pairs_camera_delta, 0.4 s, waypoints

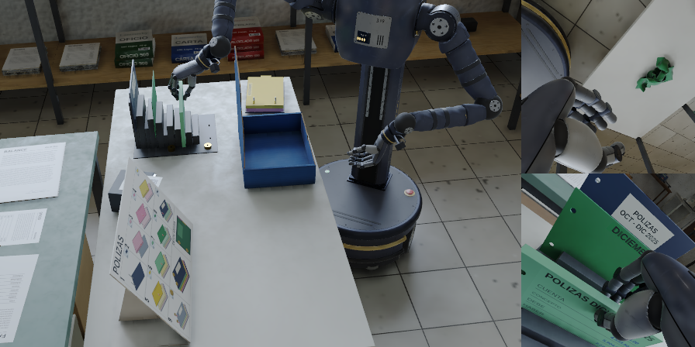R -271 -263 2098, -19 78 60, -98 -8 -21, 8, tips 15 36 125, 21 58 125, 4 59 125, -12 60 122, -28 59 110. L 322 -56 2171, -97 12 21, -22 -78 -59, 24, tips 15 -28 124, 21 -66 125, 4 -66 125, -12 -67 122, -28 -69 109. Base. Camera 2046, -2 -78 -62

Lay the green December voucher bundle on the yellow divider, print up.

R: position x=+0 y=-5 z=-4 rotation rx=-0.1 ry=+0.1 rz=+0.1 grip=-8 thumb thumb_x=+4 thumb_y=+32 thumb_z=-15 index index_x=-1 index_y=-15 index_z=-7 middle middle_x=+0 middle_y=-8 middle_z=-4 ring ring_x=+0 ring_y=-4 ring_z=-2 little little_x=+0 little_y=-3 little_z=+0 | L: position x=+0 y=+0 z=+0 grip=+1 thumb thumb_x=+0 thumb_y=+0 thumb_z=+0 index index_x=+0 index_y=+0 index_z=+0 middle middle_x=+0 middle_y=+0 middle_z=+0 ring ring_x=+0 ring_y=+0 ring_z=+0 little little_x=+0 little_y=+0 little_z=+0 | base forward=+0 left=+0 turn_left=+0.0
